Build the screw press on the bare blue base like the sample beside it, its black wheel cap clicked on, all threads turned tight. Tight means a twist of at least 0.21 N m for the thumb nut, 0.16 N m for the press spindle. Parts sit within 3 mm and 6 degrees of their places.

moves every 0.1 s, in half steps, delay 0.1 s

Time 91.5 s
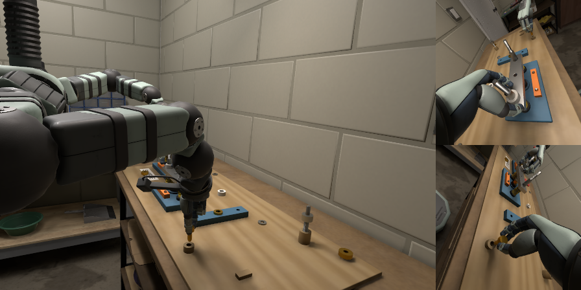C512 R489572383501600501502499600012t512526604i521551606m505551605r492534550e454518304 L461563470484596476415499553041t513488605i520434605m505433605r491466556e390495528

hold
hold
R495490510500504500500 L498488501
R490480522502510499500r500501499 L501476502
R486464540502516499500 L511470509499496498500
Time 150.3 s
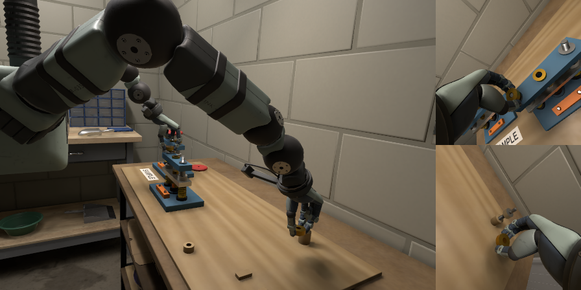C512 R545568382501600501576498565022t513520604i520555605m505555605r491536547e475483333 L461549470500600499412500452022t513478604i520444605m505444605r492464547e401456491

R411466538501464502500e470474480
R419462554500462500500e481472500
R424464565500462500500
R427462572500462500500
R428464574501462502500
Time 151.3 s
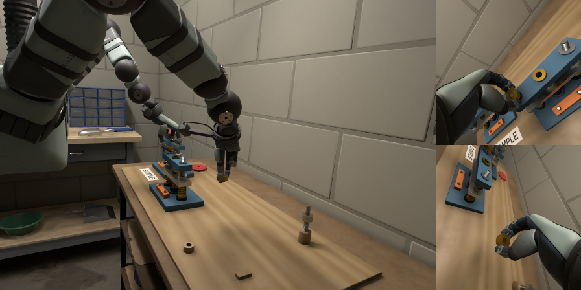C512 R504550412501600501516499599022t513520604i520555605m505555605r491536547e466468337 L461549470500600499412500452022t513478604i520444605m505443605r492464547e401456491

R428464576501462502500
R429464574501462502500e506484551
R431468573500462500500e507486553
R434474568500464500500
R443486559500472500500
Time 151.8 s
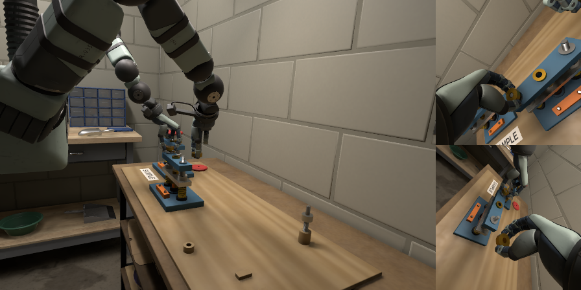C512 R486542432500600501481499598022t513520604i520555605m505555605r491536547e467462350 L461549470500600499412500452022t513478604i520444605m505443605r492464547e401456491

R456496544500478500500
R473506526502486499500
R485512513
R495508504500498500500
R498502501
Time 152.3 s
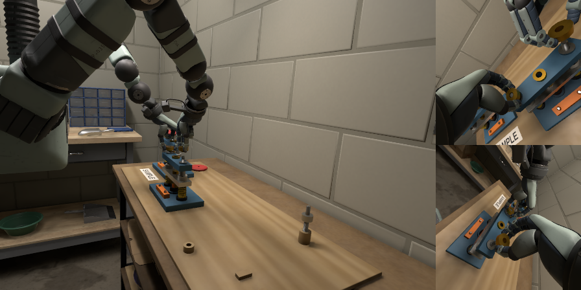C512 R477541442500600501465499593022t513520604i520555605m505555605r491536547e468461360 L461549471500600499412500452022t513478604i520444605m505444605r492464547e401456491

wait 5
R497500499
hold
hold
R498498501
hold
R498500501
R497504499501500502500
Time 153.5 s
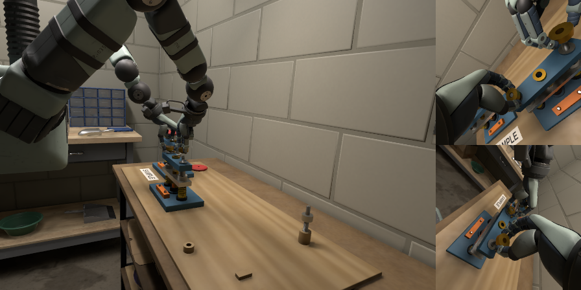C512 R477542442500600501464500593022t513520604i520555605m505555605r491536547e468461360 L461549471500600499412500452022t513478604i520444605m505443605r492464547e401456491

R497508499
R497512499
R498512501
R498510501
hold
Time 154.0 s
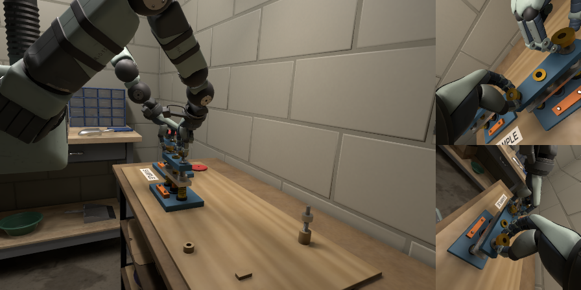C512 R477545442499600501464499593022t513520604i520555605m505555605r491536547e470462360 L461549471500600499412500452022t513478604i520444605m505443605r492464547e401456491

hold
hold
R498504501
R498510501
R498512501
R498508501
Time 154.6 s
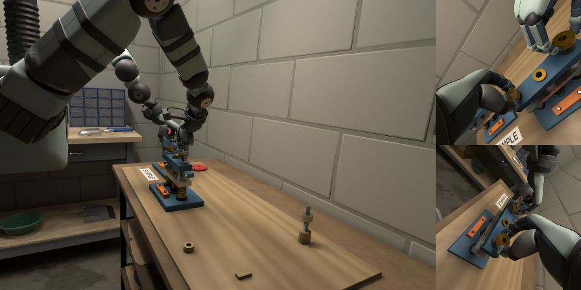C512 R477547442499600501464499593022t513520604i520555605m505555605r491536547e470463361 L461549471500600499412500452022t513478604i520444605m505444605r492464547e401456491

hold
R498500501
hold
hold
R498500501500518500500t502519494i498490497m500491496 L498502501500540500500t502483495i499510497m499509497e477522558
R498500501500534500500t502520494m500490496 L498502501500580500500t502482495
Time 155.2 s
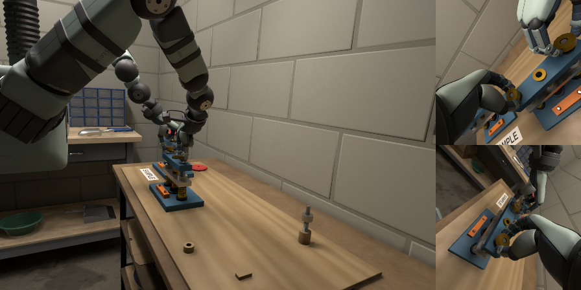C512 R477548442499600501465499594022t513520604i520555605m505555605r491536547e471463361 L461549470500600499411500454021t513478604i520444605m505443605r492464547e401456491

R499500503500542500500 L496500501497598499500
R498500501500542500500 L496500501500600500500t502481494
R498500501500542500500 L498502501500602500500
R500500500500544500500 L498502501499604498500e478556554
R500500500500544500500 L498500501499606498500
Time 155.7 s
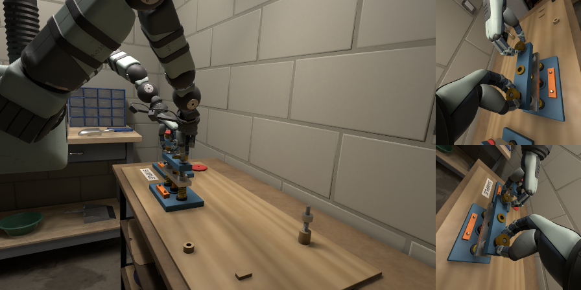C512 R477548442499600501502499600022t513520604i520554605m505554605r491536547e468461359 L461549470498600499408499539021t514478604i521445605m504444605r492464547e388469515

R500500500500544500500 L498500501499606498500
R497500499502544499500 L498500501500606500500t500482495i498510497
R497500499502544499500 L498500501500604500500
R498500501500544500500 L498502501500604500500
R498500501498544501500 L498500501500604500500
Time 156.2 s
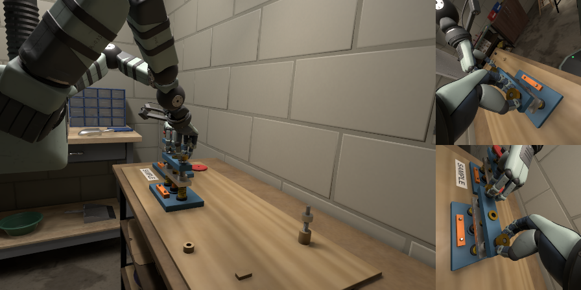C512 R477548442500600502541498591021t513520604i520554605m505554605r491536547e463455364 L461549470498600500479500598021t514478604i521444605m504444605r492464547e395473515

R497500499500544500500 L498500501500604500500
R499500498500544500500 L498502501500604500500
R497500499500544500500 L497500499500602500500
R498500501500544500500t501518495i499492498m500492497 L497500499502602499500t500485495i498509497m500508497
R498500501500544500500t500507498i500497499m500497499 L497502499502604499500t500493498i499504499m500503499
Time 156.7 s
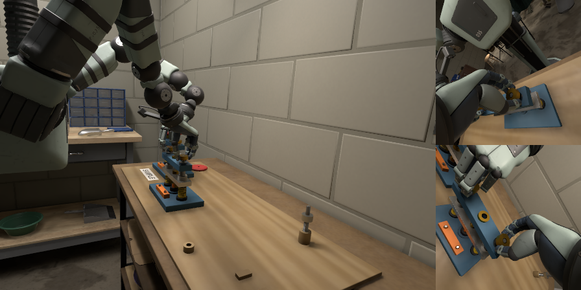C512 R477548442500600501576499565022t512520604i520554605m505554605r491536547e452449378 L461549471498600501573501569021t514478604i520445605m504444605r492464547e417468488

R497500499500542500500t501500500i500501500m500501500 L497502499502602499500t501500500i500499500m500499500
R497500499500530500500t501500500 L498500501500570500500t501500500
Rt501499500i499501500 L498500501500530500500i500499500m500499500
R498500501m500500499 Lt499500500i500499500m500499500
Rt500498500i500502500m500502500 Lt499502500i500498500m500497500
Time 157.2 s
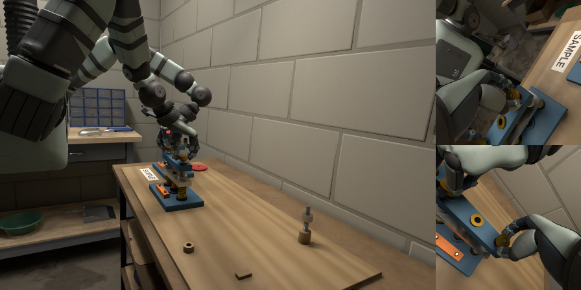C512 R477548442501600501588499547026t512518604i520556605m506556605r491536547e446448385 L461549471499600501597501525024t515480605i520443605m504442605r492464547e422467471

Rt500495500i500506500m500507500r500499502 Lt498505500i500495500m500494500r500501502
Rr500499504 Lm501495500r500501504
Rt500499500m500504500r500499504 Lt498503500m501498500r500501504
Rt500502500r500499505 L497498497t499500500r500501505
Rr500499505 Lr500501504
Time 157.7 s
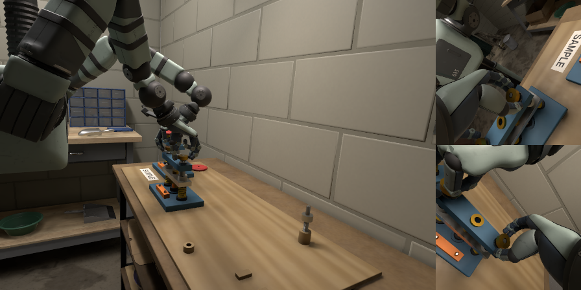C512 R477548441501600501588499547035t512514604i519562605m506563605r491534551e446448385 L461549471499600502597501525034t513484605i520438605m505437605r492465551e422467471

Lr500501504
L497500499
hold
R497498499500486500500 L497500499500486500500
R497498499500450500500 L497498499500452500500
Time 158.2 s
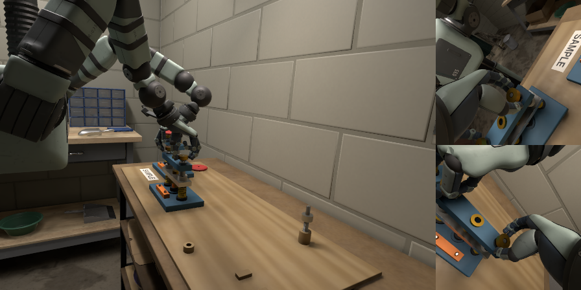C512 R477548442500600501586499551034t512516604i519562605m506563605r491534555e447448384 L461549470499600502596500529033t513484605i520438605m505437605r492466555e422467472

R497498499500418500500 L500498500500422500500
R499498498500402500500 L500498500500408500500
R499498498499398498500 L500498500500406500500
R497498499499394498500 L496498499499404498500e442506593
R496498499501392497500 L494498500499402498500
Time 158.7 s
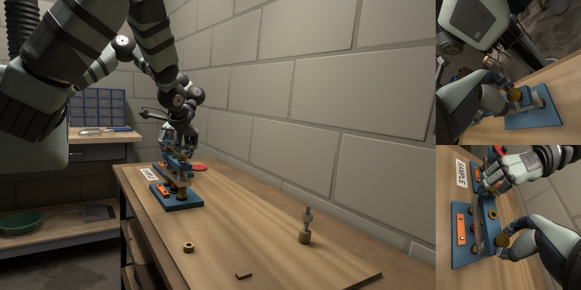C512 R477548441499600501529499596034t512516604i519562605m506563605r491534555e462455364 L462549470498600501555500584033t513484605i520438605m505437605r492466556e415468492

R496498501502392499500 L496496499497400499500
R498498501499392498500 L498498501500400500500
R498500501499390498500 L499498503500400500500
R497500499500390500500 L498500501499398498500
R497500497500392500500 L497498499499398498500
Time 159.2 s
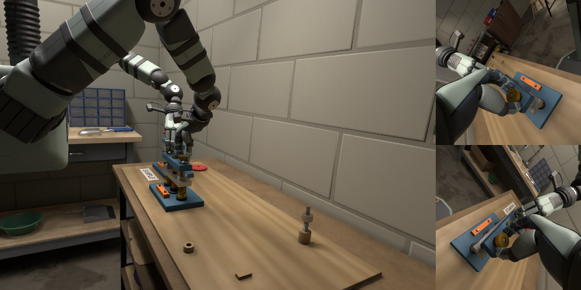C512 R477548442500600501436499577034t512516604i519562605m506563605r491534555e471463365 L461549470498600500468500595033t513484605i520438605m505437605r492466556e397469511

R497500497500392500500 L497498499500400500500
R495500497499394498500 L499498498502400499500
R497498497499394498500 L499500498502400499500e500470475
R497498497500394500500 L499498498500400500500e520468460
R497500499500392500500t500501500i500498500m500498500 L499498498500400500500t500498500i499502500m500501500
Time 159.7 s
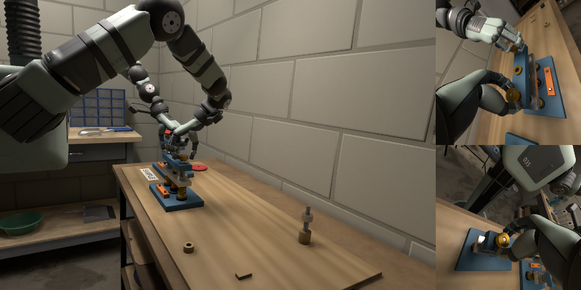C512 R477547442500600501400500490034t512516604i519562605m506563605r491534555e470467389 L461549470499600500405499532033t513484605i520438605m505437605r492466556e387464511

R499500498500392500500t500505500i500495500m500495500 L501498497502400499500t500494500i499505500m500504500
R499498496500400500500 L501498496501406497500i500505500m500504500
R498498494500438500500t500504500i501500500m500495500 L499498496501438497500t500495500i500505500m500504500
Rt500504500i500501500m500495500 Lt500500499i500505500m500504500
R500500500500498500500t500499500m500495500 Li500500499m500504501
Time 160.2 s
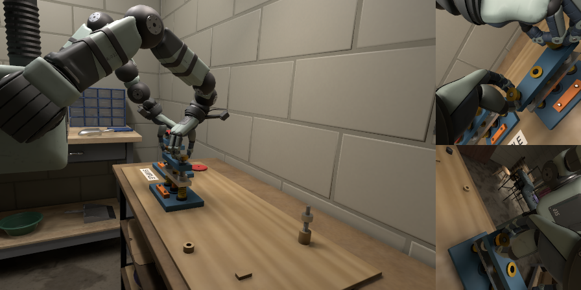C512 R477547441500600501436500423026t512520605i520559606m506557605r491534555e455468411 L461549471500600501408500461025t512479605i520442606m505441605r492466556e398453488

R500500500500508500500t501505499i500496499m500498499 L500500500498506501500t501495499i500503499m500501500e500508519
R497500499499544498500t501512497i499492498m499494497r500500498 L499500498498540501500t501485497i499506498m500503498r500500498e477522564
R497500499499584498500t502519495i499489498m499491496 L497500497500578500500t502479495i499509498m500506497
R499500498500604500500t502519494i499491498m499491496r500500497 L499498498500596500500t501484496i499507499m500505498r500500497
R499500498503608501500t502513497i499494499m500494498 L499498498500600500500t501484495i499508498m500506497
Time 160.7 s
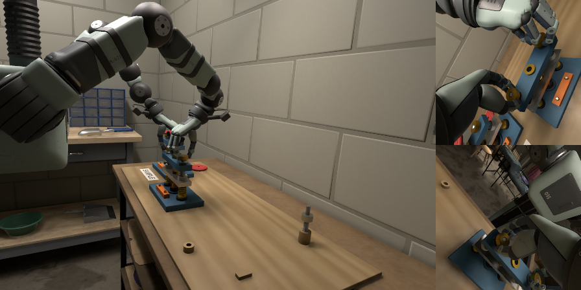C512 R477548442500600500411500454021t512522604i520557605m505556605r491534553e461468404 L461549470499600500400499496022t513478604i520443605m505443605r492466554e394457499

R499500496502608499500r500500498 L499498498500602500500t501482494i498509497m500507497r500500498
R499498496500606500500r500500498 L499498498499602498500t501480494i498510497m500508497r500500498
R497500497501606502500r500500498 L501498497499602498500t501482495i499509498m500507498r500500498
R497500499501608502500t502514496i499493498r500501498 L501498497499602498500t501480494i499510498r500500498e535526505
R497500497500608500500r500501498 L499498496502602499500m500508497r500500498
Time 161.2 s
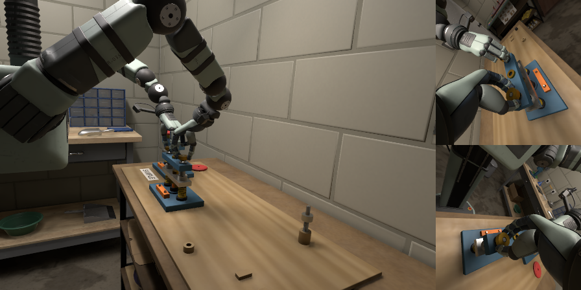C512 R477548442500600501412500548022t512521604i520556605m505555605r491534550e472465379 L461549471499600500436500577022t513478604i520443605m505443605r492466551e388468515

R497500499500608500500t502517495i499493498m500494498r500501498 L499498496502602499500m500507497r500499498
R497500499502606499500t502519494i499492498m500493498e486486439 L499498496500602500500r500499498
R497500499502606499500t503520494r500501499 L499498496500602500500t501482494i499509497
R497500499500608500500m500492497r500501499 L497500497500602500500t501480493i498510497r500499499
R496500501500608500500r500501499e463464521 L497498497502602499500
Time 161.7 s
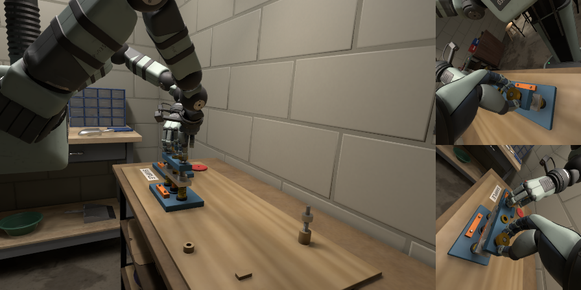C512 R477548441500600501491499600021t511522604i520556605m505555605r491535548e468461361 L461549471500600500523501597022t513478604i520444605m505444605r492465548e404469506

R496500501499604498500 L497498497502598499500r500499499
R496500501499604498500t503516496i499493498m500494498e455464576 L497498497502596499500t501484496i499508498m500506498
R496500501498604501500t501506498i500497499m500498499e474484587 L495498497502598499500t500494498i500503499m500502499
R496500501500602500500t500499500i500501500m500501500e475496597 L495498497503596501500t500501500i501500500m500499500r500501501
R496500501501568497500 L497498499503564501500i500499500
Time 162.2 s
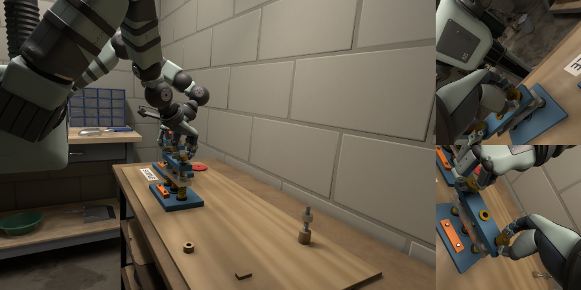C512 R477548441500600500581500558023t511521604i520557605m505556605r491536547e457452378 L461549470500600500593500536023t513479604i520443605m505443604r492464547e421467476

R497498503499530498500i500501500 Li500499500m500499500
Rt501500500i500501500m500501500 L496500501500504500500t500501500i499499500m500498500
Rt501498500i500503500m500502500 L498500501t500502500i500497500m500497500
R498500501t501496500i500504500m500505500 Lt500504500i500496500m500496500
Ri500502500m500504500 Lm500498500
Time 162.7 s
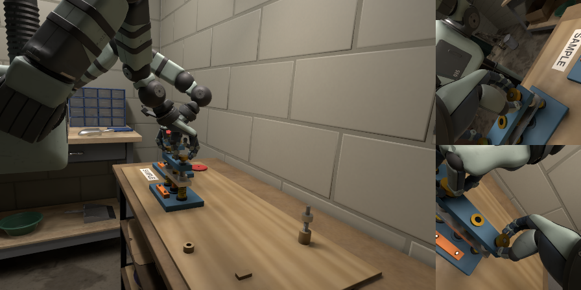C512 R477548441501600500588499547028t511518604i520560605m505559605r491536547e454451383 L461549471499600500597501525028t513481604i520440605m505440605r492465548e422467472

R497500499500498500500m500502500 Lm500499500r500501503
R497500499500470500500t501500500i500501500m500501500r500499504 L497500499500476500500m500499501r500501505
R497500499500432500500r500498505 L497500499500442500500
R499500498500410500500r500498506 L498500501500422500500r500500504
R499500498500402500500t501500500r500499504 L498498501500416500500r500500503
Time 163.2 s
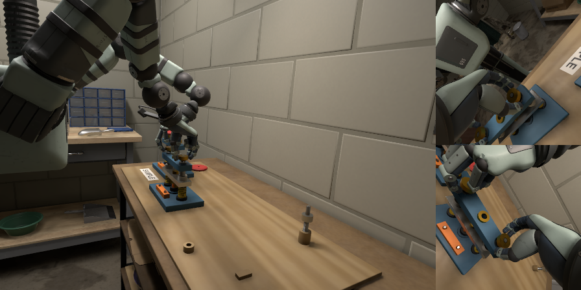C512 R477548441500600500569500572033t512516604i520562605m505562605r491534551e459453375 L461549470499600500587501550034t512484604i520438605m505438605r492466552e421467478

R497498499500400500500r500500503e561562410 L497498499500416500500
R496498499502398499500 L496498499499414498500
R498498501502396499500 L496498501499412498500r500500501e445502571
R498498501499396498500r500500501 L496498501500412500500
R498498501499396498500 L496498501500412500500
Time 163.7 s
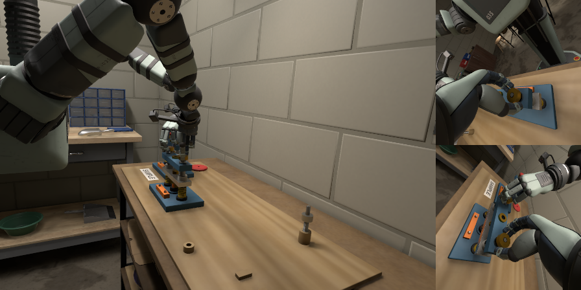C512 R477548441500600501485499599033t512516604i520562605m505562605r491534555e473467355 L461549470500600500526500597034t512484604i520438605m505438606r492466555e408468500

R497500499500396500500 L498498501500414500500
R497500499500396500500 L498498501500414500500e442504542
R497500499500396500500 L497500499500412500500
R496498499500396500500 L497498499499412498500
R495498497500396500500 L497498499499414498500
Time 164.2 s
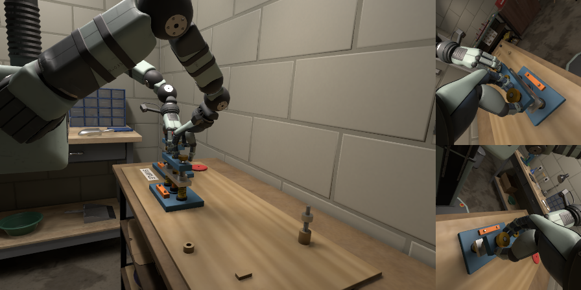C512 R477548441500600501411500546033t513516604i520562605m505562605r491534555e475469370 L461550470499600500449499586034t512484604i520438605m505438606r492466556e393468512

R495498497500396500500 L497498499500414500500
R497500497500398500500 L499498498500412500500
R497500497500398500500t500503500i500497500m500496500 L501498497500412500500t500496500i500504500m500504500
R499498498499398498500t500505500i500495500m500495500 L499498498502412499500t500495500i500505500m500506500
R499498498499420498500m500495500 L499498498501430497500t500495500i500506500m500506500
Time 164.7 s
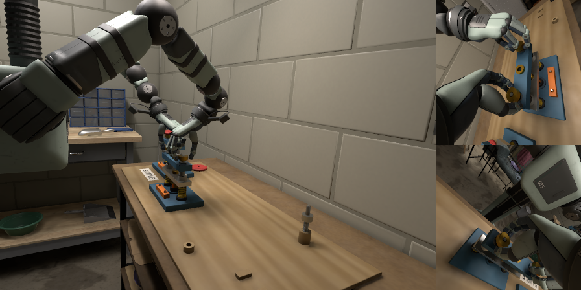C512 R477548442500600501411500455030t513517604i520561605m505560605r491534555e465467398 L461550471499600500403499524030t513482604i520440605m505440606r492466556e388461508

R497498497500460500500t500504500i500495500m500495500 L499498496499464498500t500496500i500506500m500506500
Rt500504500i500501500m500495500 Lt500496500i500501500m500501499
Rt500504499i499499500m500498499 L499500498t500496499i499503499m500504498
R499500498500526500500t501512497i499495499m500496498r500500498 L497500499501522502500t501489497i499506498m500507497r500500498
R499500498500568500500t502516495i499491498m500492496 L497500499501560502500t502482494i498510497m500510496e480540561
